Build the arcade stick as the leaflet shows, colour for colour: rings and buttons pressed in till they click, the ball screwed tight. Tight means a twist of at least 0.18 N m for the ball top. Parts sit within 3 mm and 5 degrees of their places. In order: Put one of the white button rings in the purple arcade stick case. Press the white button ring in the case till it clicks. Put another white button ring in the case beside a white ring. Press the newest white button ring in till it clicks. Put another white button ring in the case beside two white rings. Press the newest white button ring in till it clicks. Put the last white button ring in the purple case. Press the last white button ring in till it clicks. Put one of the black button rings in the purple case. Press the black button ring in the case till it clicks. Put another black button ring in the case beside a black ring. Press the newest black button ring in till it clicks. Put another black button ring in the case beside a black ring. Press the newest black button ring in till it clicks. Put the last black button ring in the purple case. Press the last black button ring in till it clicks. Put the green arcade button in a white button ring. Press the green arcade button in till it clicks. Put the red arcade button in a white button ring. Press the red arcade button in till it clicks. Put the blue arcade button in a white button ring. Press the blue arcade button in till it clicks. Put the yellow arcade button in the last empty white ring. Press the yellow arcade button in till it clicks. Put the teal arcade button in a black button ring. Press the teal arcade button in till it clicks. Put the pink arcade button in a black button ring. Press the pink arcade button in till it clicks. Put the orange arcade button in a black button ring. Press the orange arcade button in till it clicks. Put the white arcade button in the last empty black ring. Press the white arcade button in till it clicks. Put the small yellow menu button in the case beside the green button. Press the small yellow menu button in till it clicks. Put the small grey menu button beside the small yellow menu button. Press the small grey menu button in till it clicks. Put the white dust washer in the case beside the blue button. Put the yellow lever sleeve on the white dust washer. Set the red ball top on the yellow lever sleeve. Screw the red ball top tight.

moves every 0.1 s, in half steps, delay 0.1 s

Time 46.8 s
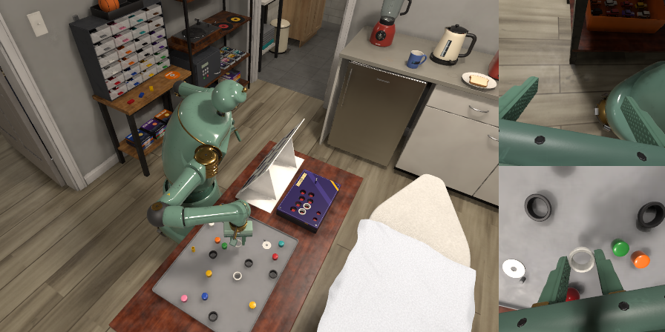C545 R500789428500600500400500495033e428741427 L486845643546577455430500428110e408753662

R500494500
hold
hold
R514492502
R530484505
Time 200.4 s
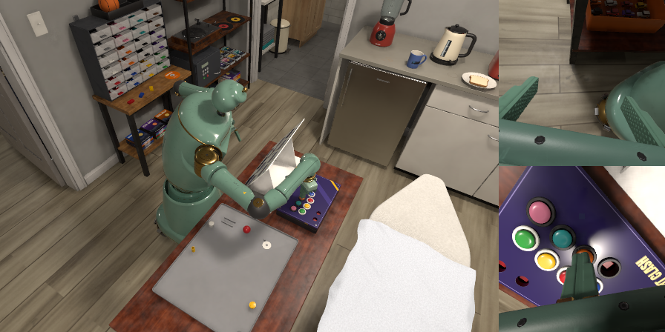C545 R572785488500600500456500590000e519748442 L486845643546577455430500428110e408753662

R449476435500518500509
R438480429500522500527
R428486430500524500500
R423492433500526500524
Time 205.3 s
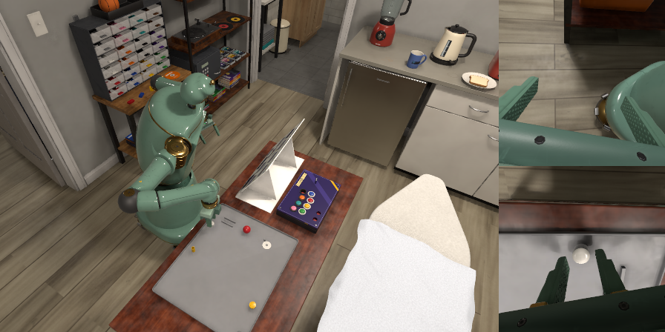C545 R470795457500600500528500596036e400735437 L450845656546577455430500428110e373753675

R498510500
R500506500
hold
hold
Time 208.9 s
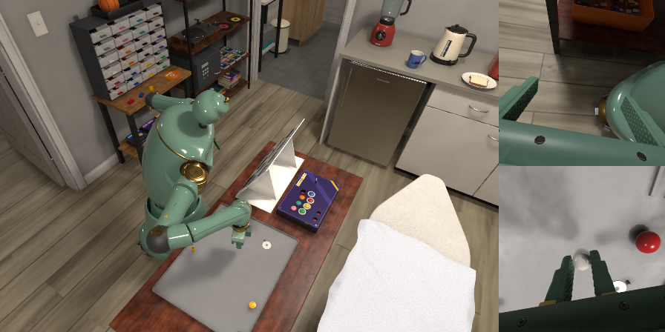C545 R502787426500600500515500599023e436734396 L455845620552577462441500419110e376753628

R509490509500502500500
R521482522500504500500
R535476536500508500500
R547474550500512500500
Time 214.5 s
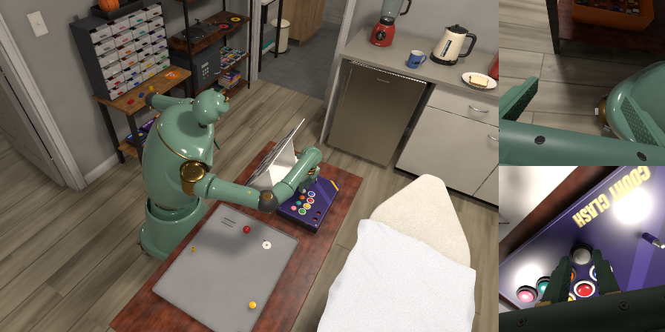C545 R575785500500600500581500558029e527744448 L455845620552577462441500419110e376753629

hold
R500500498
hold
R500506500
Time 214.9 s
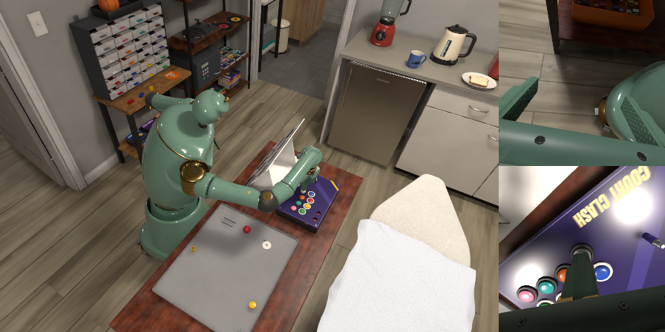C545 R575785500500600500581500558000e527744447 L455845620552577462441500419110e376753629

R498512500
R498514500
R500512500
R500510500
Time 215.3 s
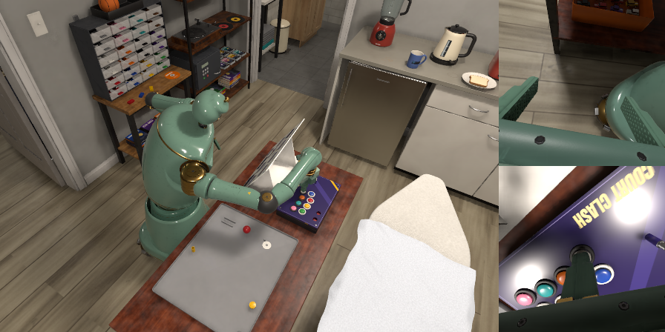C545 R575786500500600500581500558000e527745447 L455845620552577462441500419110e376753629

hold
hold
R499498496
R496486489
R483478465
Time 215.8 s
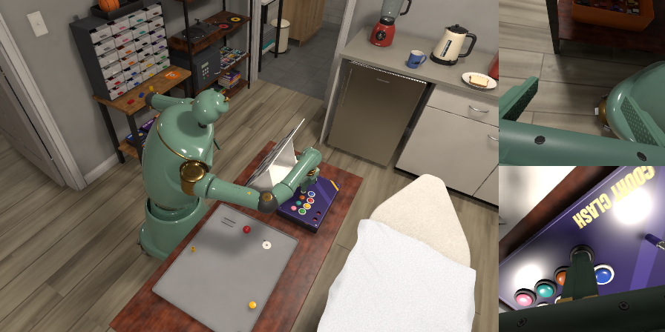C545 R575786500500600500581500558000e527745447 L455845620551577462441500419110e376753629

R471476441
R464480419
R460484409500500500514
R456488404500500500508
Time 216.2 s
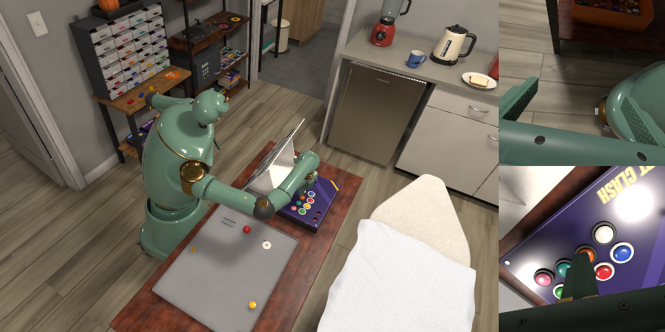C545 R570782488500600500581500558000e522743436 L455845620551577462441500420110e376753629

R454490404500502502510
R454492404
R456494404500500502518
R456496404500500500500
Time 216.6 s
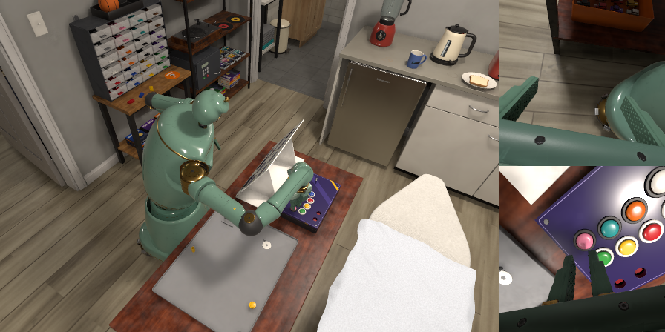C545 R561780468500600500582500557019e510743418 L455845620552577462441500419110e376753628

R454498404500502500506
R455500402
R457500402
R456502404500502502500
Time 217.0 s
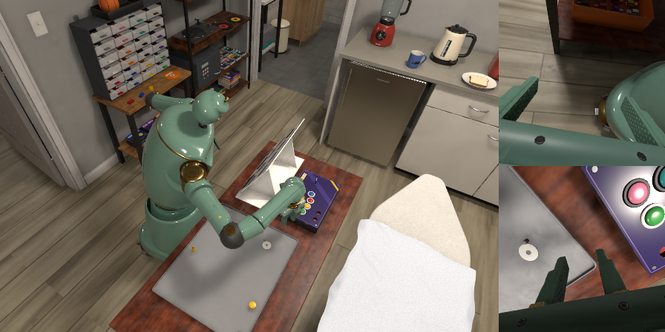C545 R551780447501600501582499557037e494742405 L455845620552577462441500419110e376753628

R456504404
R456504404
R456506404
R456506406498502502500
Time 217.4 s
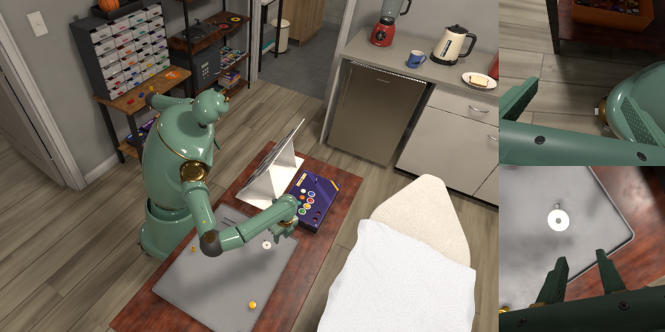C545 R542781426500600501583499556037e477742397 L455845620552577462441500419110e376753629

R456508404
R456510404
R456510406
R456512406500502500500
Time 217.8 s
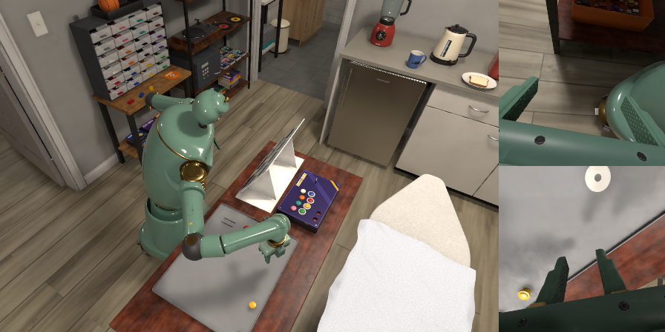C545 R533783405500600501583500555037e462742394 L455845620552577462441500419110e376753629

R456514406
R456516406498502500500
R458518408
R462518419e482504499
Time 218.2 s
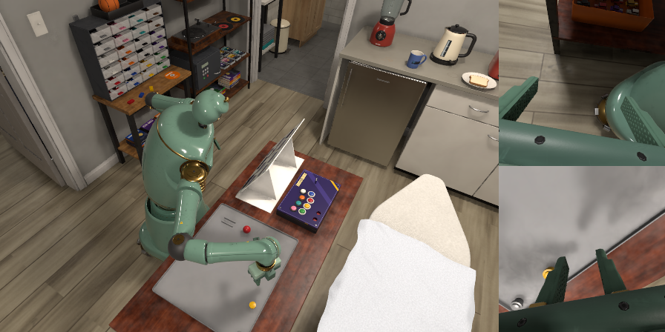C545 R523786385500600501584499554037e452741394 L455845620552577462441500419110e376753629

R468518432
R478514450
R483510467
R492504485
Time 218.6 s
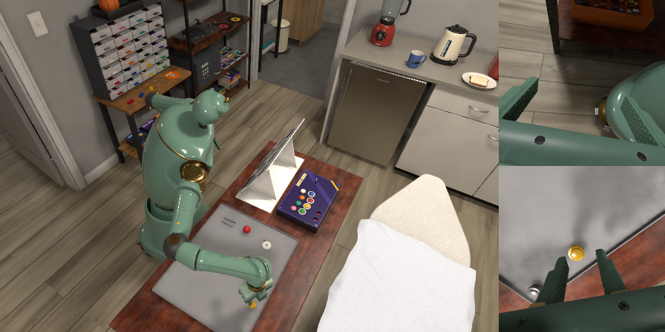C545 R517790370500600501584499554037e448741394 L455845620552577462441500420110e376753628

hold
hold
hold
R500500500
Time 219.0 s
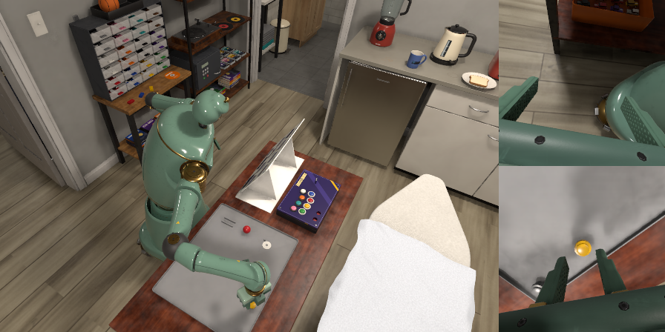C545 R516791368500600500584500554037e448741394 L455845620552577462441500419110e376753628

hold
R499506504
R499512506
R499516506
R499518504
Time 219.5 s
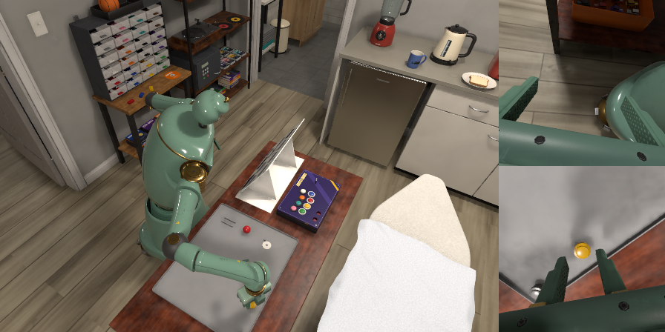C545 R516792368500600500584500554037e448741394 L455845620552577462441500419110e376753628

R500522502
R500520502
R500516502
R498510500
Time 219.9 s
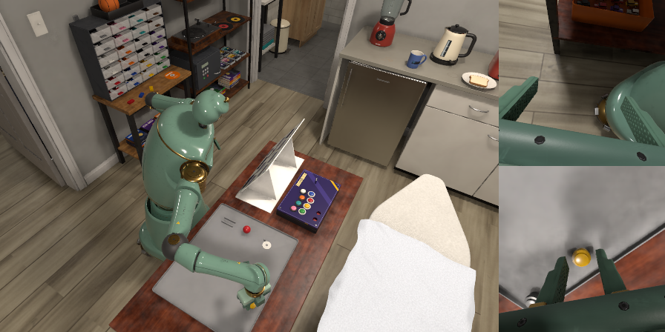C545 R516797369500600500584500554037e448742394 L455845620552577462441500419110e376753628

hold
R500502500
hold
R500500500500500500463
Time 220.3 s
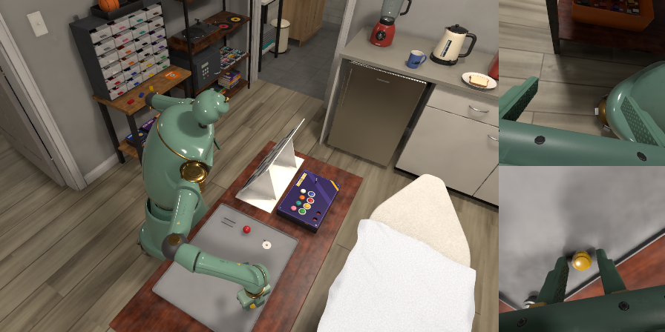C545 R516798369500600500584500554037e447742394 L455845620552577462441500419110e376753628

hold
hold
hold
R500494500
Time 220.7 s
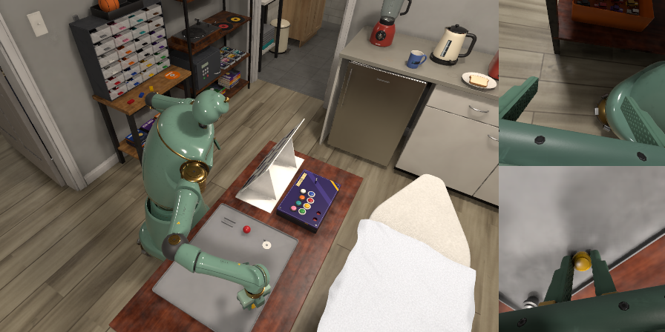C545 R516799369500600500584500554024e448742394 L455845620552577462441500419110e376753628

R500486500
R498476500
R498464500
R500458502
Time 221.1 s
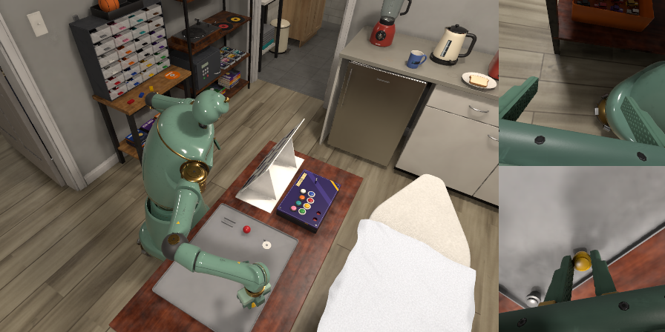C545 R516795369500600500584500554024e447741394 L455845620552577462441500419110e376753628

R500460500
R500472500
hold
hold
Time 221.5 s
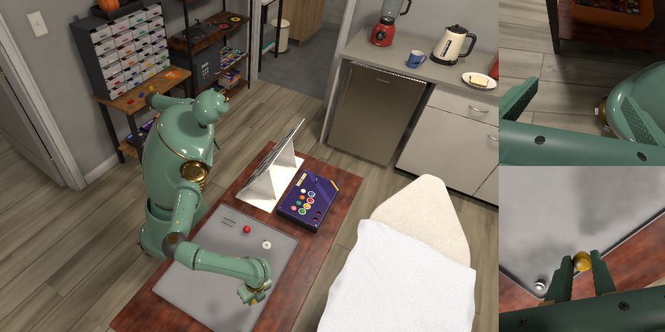C545 R516788369500600500584499554024e448740394 L455845620552577462441500419110e376753628

hold
hold
R506490511
R516482525
R530478541
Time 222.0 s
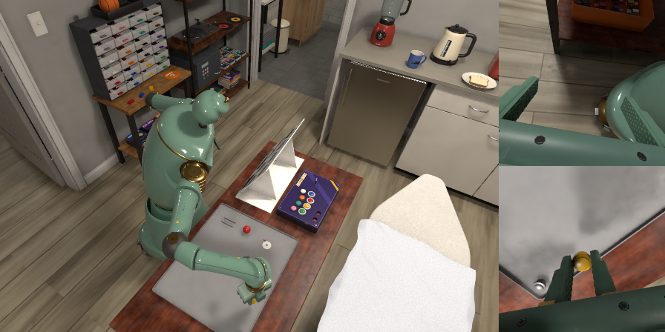C545 R516787370500600500584500554024e448740394 L455845620552577462441500419110e376753628

R542476555
R552476569
R559478578500502500500
R562482583
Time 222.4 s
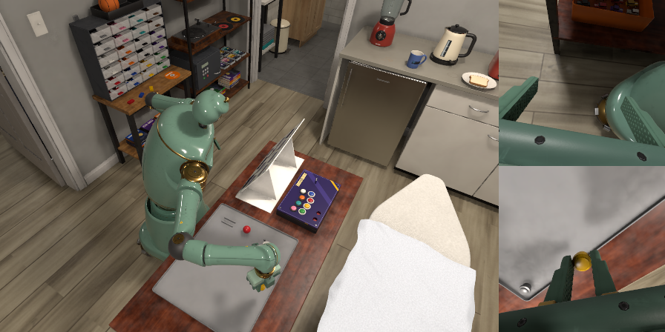C545 R525782381500600500584500554024e455740394 L455845620552577462441500419110e376753628

R564486585
R564488585
R562490585e569504513
R562492585e570500519
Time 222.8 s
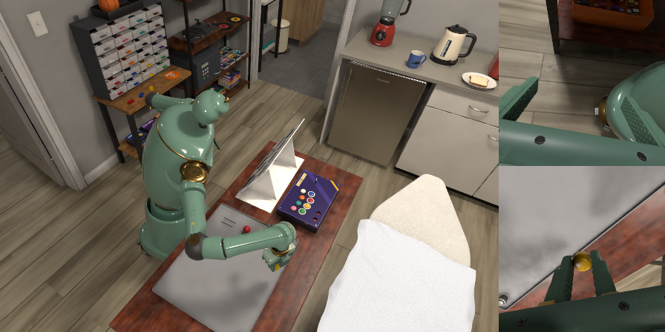C545 R538779399500600500584500554024e469742395 L455845620551577462441500419110e376753628

R564494585
R564498585
R564500585
R562500583
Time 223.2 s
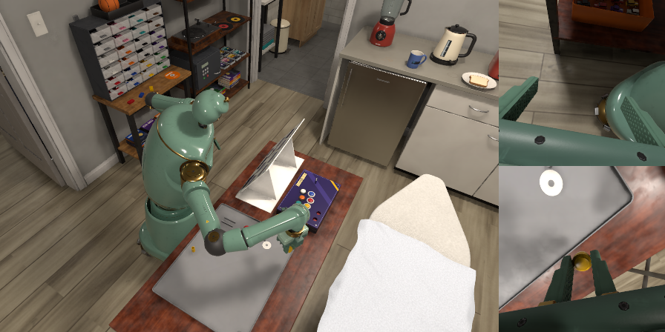C545 R552778418499600500584501554024e485743401 L455845620551577462441500419110e376753629

R562502585
R562506585e569498549
R562506585500502498500e567494553
R564508585e567496561
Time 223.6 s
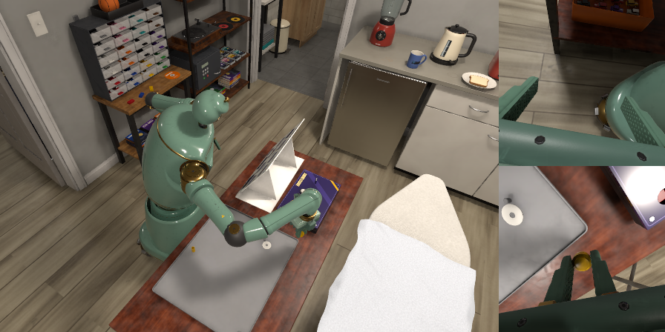C545 R566779436499600500584501554024e501743410 L455845620551577462441500419110e376753629

R562512583
R553512573
R545514562
R534512544
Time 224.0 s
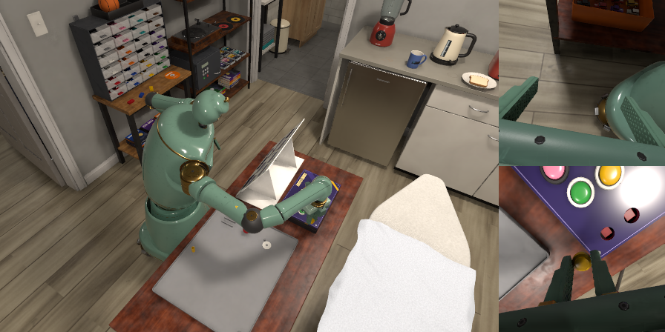C545 R579781454499600500585501553024e515742424 L455845620551577462441500419110e376753628

R522508528
R510504512
hold
hold
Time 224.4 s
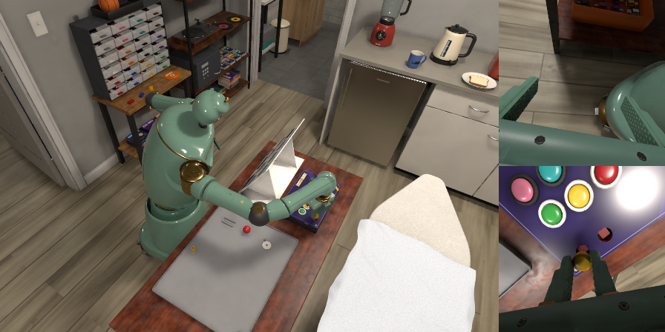C545 R584783461500600500585500553024e520743431 L455845620551577462441500419110e376753629

R498498500
hold
R500500502
R502504502
R502510502
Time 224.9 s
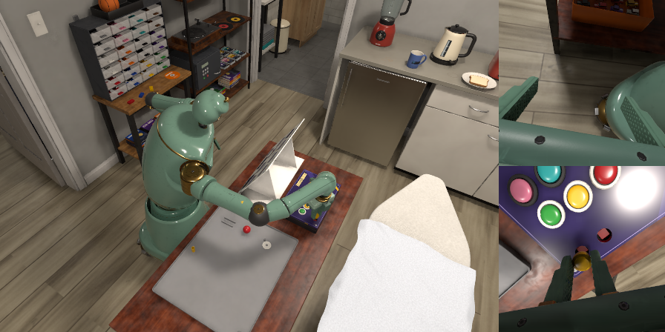C545 R584783461500600500585500553024e520743431 L455845620552577462441500419110e376753629

R500512500
R500512500
R498510500
R498508500
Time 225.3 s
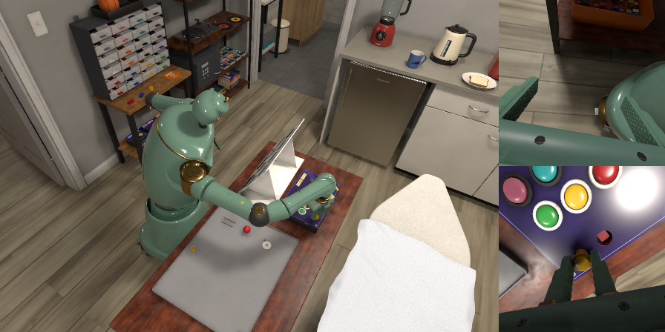C545 R585786461500600500585500553024e520745432 L455845620552577462441500419110e376753629

R500508500
R500508500
R498506500
hold
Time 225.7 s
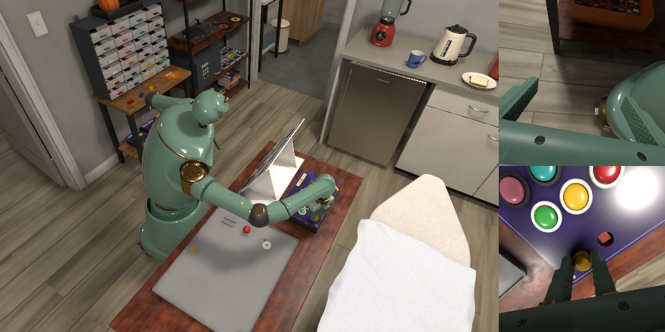C545 R584788461500600500585500553024e520746431 L455845620552577462441500420110e376753629

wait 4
R500498502
hold
hold
R500498502500500500515
R500498502500500500507
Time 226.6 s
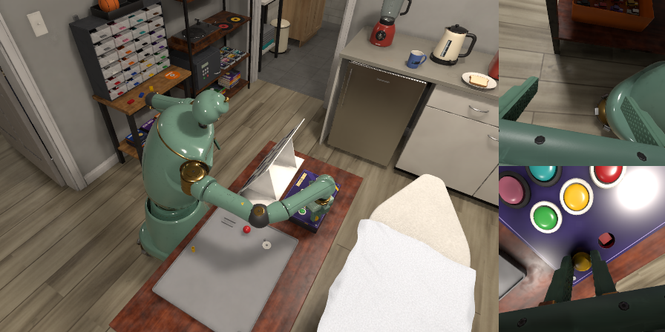C545 R584788461500600500585500553028e520746431 L455845620552577462441500420110e376753629

hold
R500500500
R500494500
R500482500
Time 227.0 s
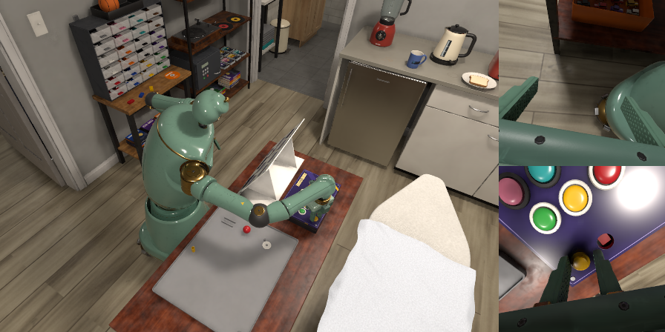C545 R585788461500600500585501553031e520746432 L455845620552577462441500419110e376753629

R498476500
R498484500
hold
hold
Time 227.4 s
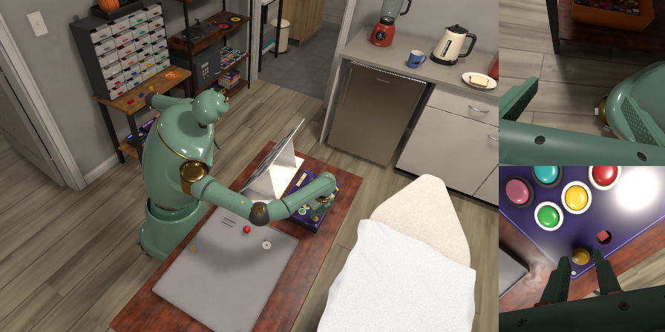C545 R584785461500600500585500553031e520744432 L455845620552577462441500419110e376753629

R500498500500500500469
hold
hold
R498500500
hold
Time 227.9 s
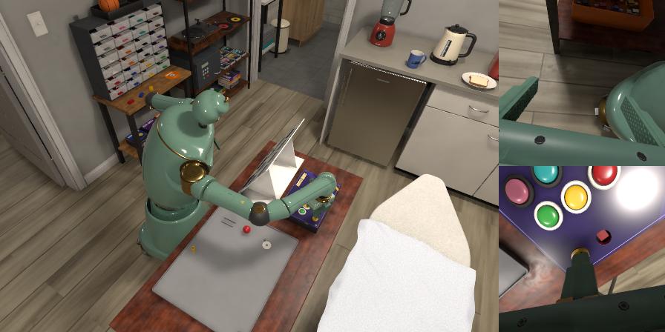C545 R585785461500600500585501553000e520744432 L455845620552577462441500419110e376753628

R500506500
R500512500
R498514500
R498512500
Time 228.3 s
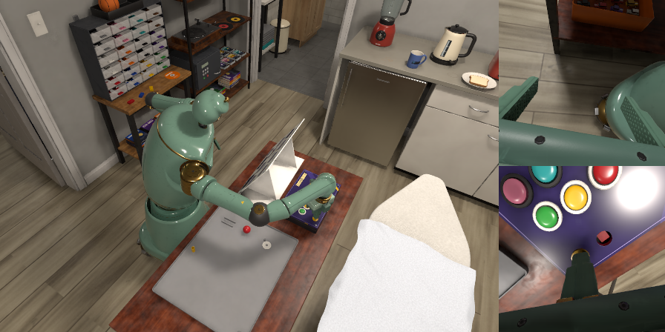C545 R585786461499600500585501553000e520745432 L455845620551577462441500419110e376753628

hold
hold
R498508498
R497498495
R494486489
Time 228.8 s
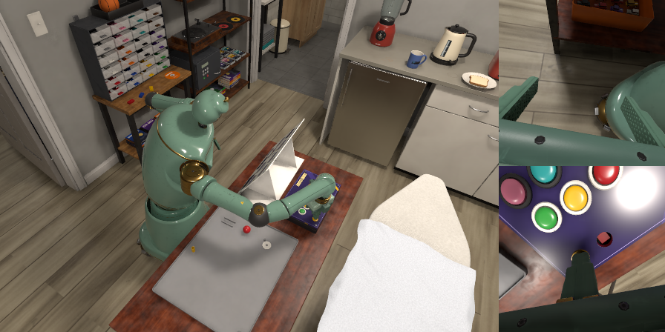C545 R585787461500600500585500553000e520745432 L455845620552577462441500419110e376753629

R479476468
R462476447502502500500
R450482429
R444486420500502500514
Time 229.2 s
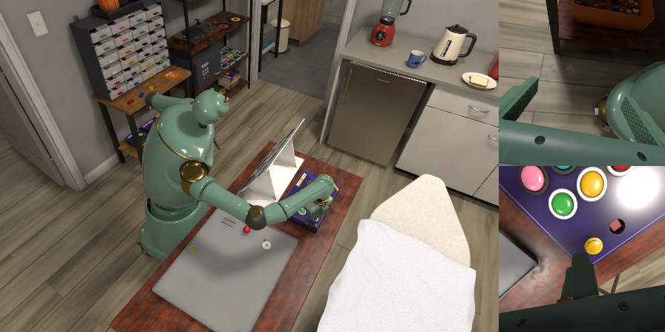C545 R580783455500600500585500552000e516744425 L455845620552577462441500420110e376753628

R440486416500504500508
R441490414500504500513
R441494414500504502500
R441496414500504502522
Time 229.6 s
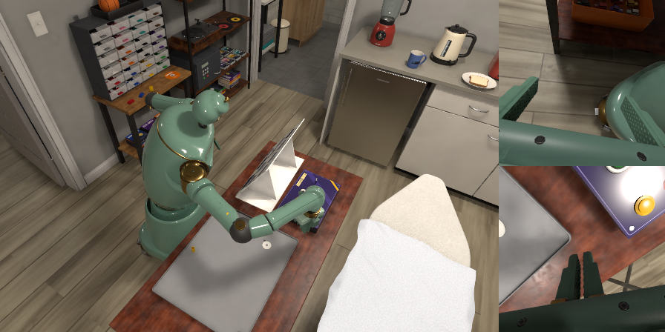C545 R568781437501600500586499550010e502743411 L455845620552577462441500419110e376753628

R440496416500504502500
R440498416500504500505
R440498416500504500500
R440500416500504502500
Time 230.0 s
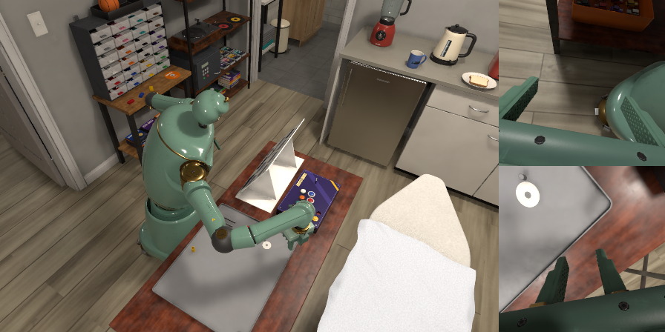C545 R555780419501600500588499548037e487742401 L455845620552577462441500419110e376753628

R441502414500504502500
R441504414500506502500
R440504416
R440506416500504500500
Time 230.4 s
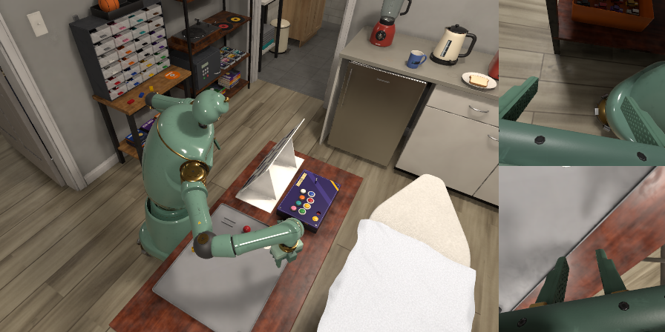C545 R543781400500600501590500545037e472742396 L455845620552577462441500419110e376753628

R440506416498504500500
R440506416498506500500
R441508414
R440510416500504502500
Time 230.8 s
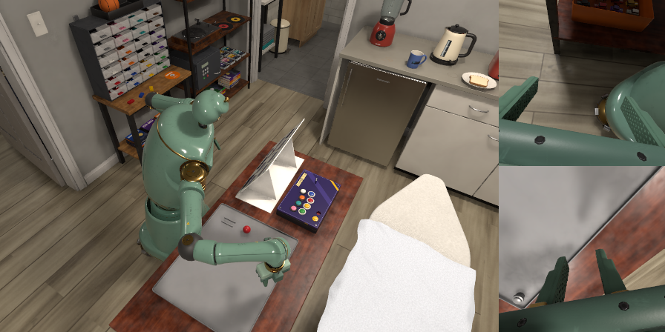C545 R530782382500600500591499542037e460741394 L455845620552577462441500419110e376753628

R440512416500504502500
R442514416498504500500
R440516416498504500500
R442518418
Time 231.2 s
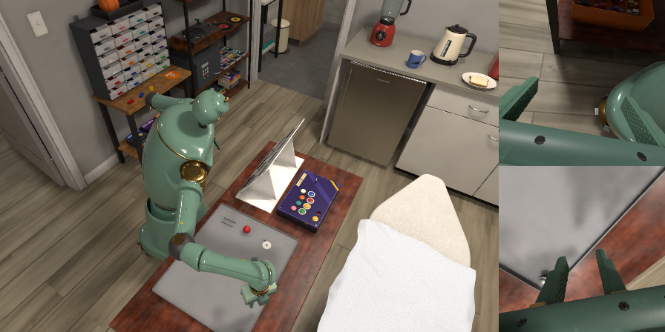C545 R518785363500600501592500539037e452741394 L455845620552577462441500419110e376753628

R449518427500504500500
R459516441
R471514455
R480510471
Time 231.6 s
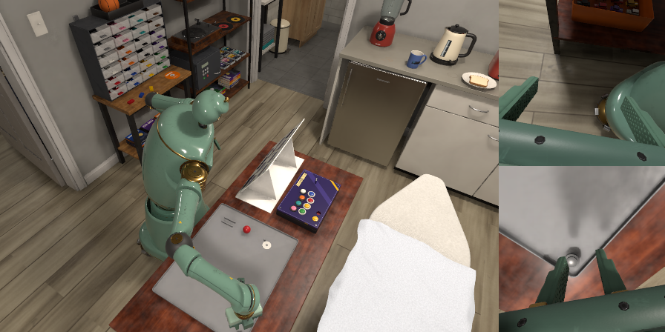C545 R506789348500600501593499537037e451740394 L455845620552577462441500419110e376753628

R490504486498500502500
hold
R500500500
hold
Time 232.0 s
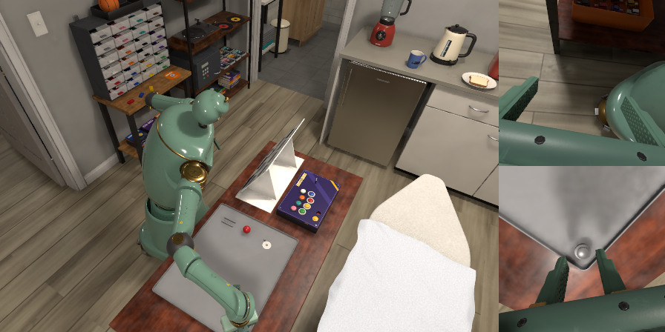C545 R504791344500600501593500537037e452740394 L455845620552577462441500419110e376753628

R500502500500500500495
R500510500
R502520500e500510500
R502526498
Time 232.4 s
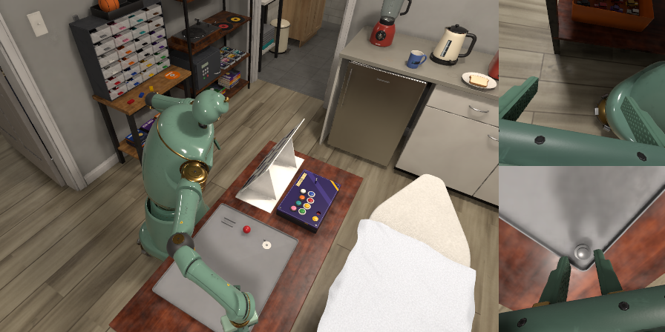C545 R504792344500600500593500537032e452740394 L455845620552577462441500419110e376753628

R502526498
R498520500
R498514500
hold
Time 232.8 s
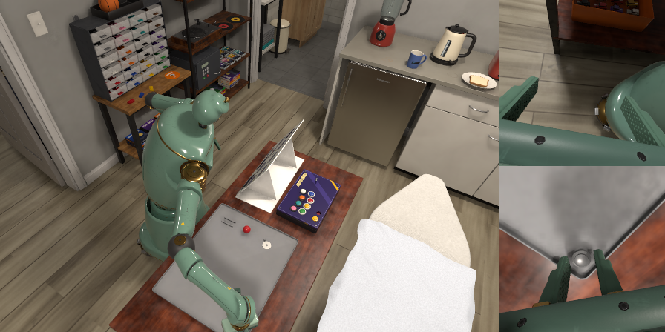C545 R504797343500600500593500537032e452742394 L455845620552577462441500420110e376753628

R500502500
hold
R500500500500500500468
hold
